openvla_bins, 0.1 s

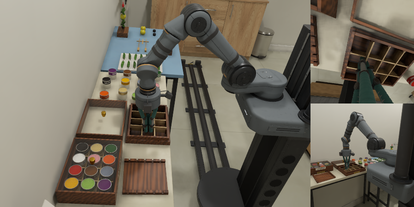R -30 108 1140, 0 79 61, -87 -31 39, 9. Base. Camera 802, 7 -80 -60

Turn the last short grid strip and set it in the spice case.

128 129 129 128 128 127 0 128 128 128
